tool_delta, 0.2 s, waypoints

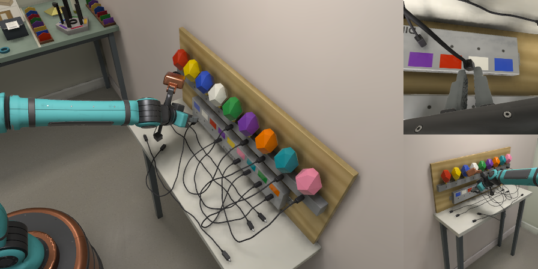R -32 795 837, 60 60 53, -75 20 63, 11. Camera 1761, 0 72 69, 100 0 0

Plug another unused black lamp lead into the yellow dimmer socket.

R489448474522504492489
